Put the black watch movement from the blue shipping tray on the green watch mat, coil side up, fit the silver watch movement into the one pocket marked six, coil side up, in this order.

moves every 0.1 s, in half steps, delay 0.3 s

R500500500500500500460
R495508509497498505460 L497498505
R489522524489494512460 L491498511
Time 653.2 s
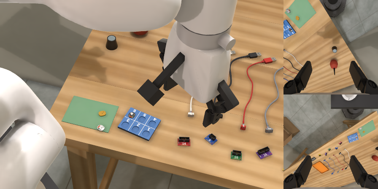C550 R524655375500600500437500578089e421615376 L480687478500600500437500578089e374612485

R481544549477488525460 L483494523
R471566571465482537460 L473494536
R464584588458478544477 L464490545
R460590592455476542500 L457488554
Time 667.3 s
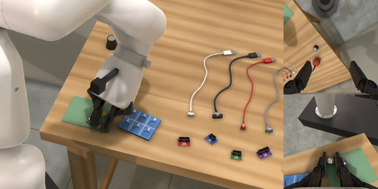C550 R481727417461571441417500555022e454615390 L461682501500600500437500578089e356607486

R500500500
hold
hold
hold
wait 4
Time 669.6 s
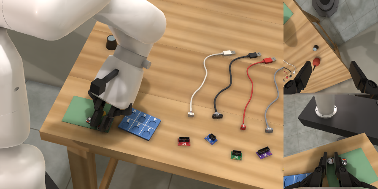C550 R481727417461571441417500555017e454615391 L461682501500600500437500578089e356607486

hold
hold
R504492501500490500500
R508486503500480500500
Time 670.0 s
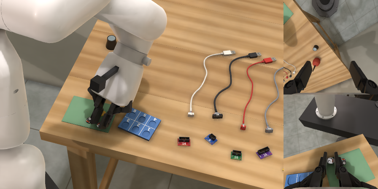C550 R481725417461571441417500555017e454614389 L461682501500600500437500578089e356607486

R511482509500464500500
R515486506500452500500
R517488510500444500500
R520490511500442498500
R520492511500442498500
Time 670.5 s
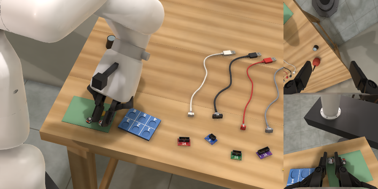C550 R483723418468571437411500545017e453614388 L461682501500600500437500578089e356607486

R518494512500440498500
R521496509498442500500
R520496511498442500500
R522496511500442500500
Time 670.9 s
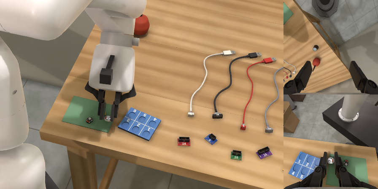C550 R486721420493571430400500509017e451613387 L461682501500600500437500578089e356607486

R520498511500442498500
R522500511500442498500
R520500511500442498500
R522502511502442500500
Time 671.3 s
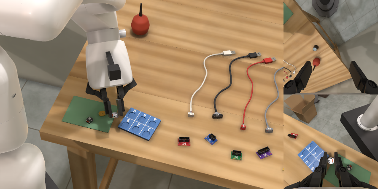C550 R490720422520571432404499471017e449612384 L461682501500600500437500578089e356607486

R522504511502442500500
R520506511500442500500
R520508513500444498500
R519512509500454498500
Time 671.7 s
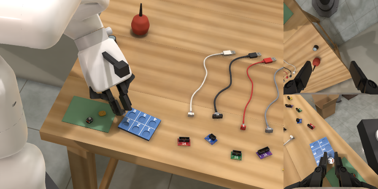C550 R496720424547571447425500434017e450609374 L461682501500600500437500578089e356607486

R515516508502466500500
R511520507502482500500
R508522503
R506516501500498500500
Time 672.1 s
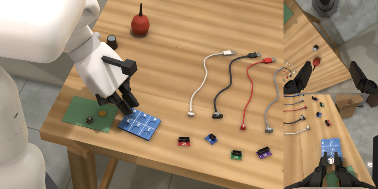C550 R499721426561570464449500414017e451608369 L461682501500600500437500578089e356607486

hold
hold
hold
hold
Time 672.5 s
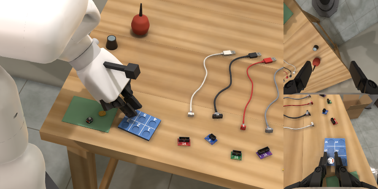C550 R501725427564571469457500410017e451608370 L461682501500600500437500578089e356607486

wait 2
R498502500
R498506500500502500500
R498510498
R498508500
R500506500
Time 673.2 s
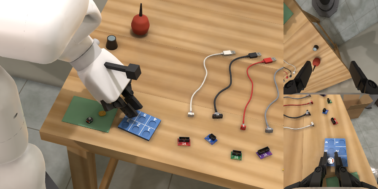C550 R501725427564571470457500410017e451608370 L461682501500600500437500578089e356607486

R500506500
R500500500
hold
hold
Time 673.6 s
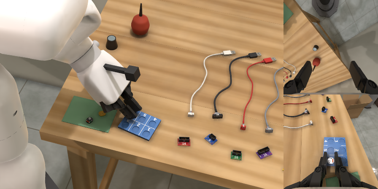C550 R500727427564571469456500410017e451608371 L461682501500600500437500578089e356607486

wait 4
R500498500
R500496500
hold
R502500502
R502504502
R502506500
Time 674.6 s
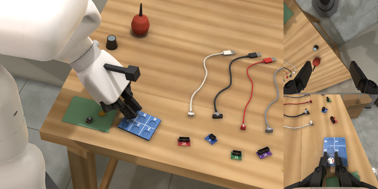C550 R500726427564571469456500410017e451608371 L461682501500600500437500578089e356607486

hold
R500500500
hold
hold
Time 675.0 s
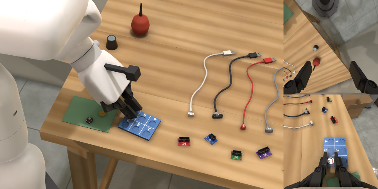C550 R501727427564571469456500410017e451608372 L461682501500600500437500578089e356607486

hold
hold
hold
R500500500500500500503
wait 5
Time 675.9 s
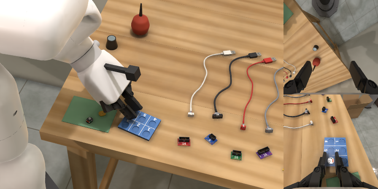C550 R501727427564571469456500410020e451608372 L461682501500600500437500578089e356607486

R500496500
R500490500
R498472500
R494456503503500504500
R487430506506500513500
R479416509509500521500
R477420511511502523500
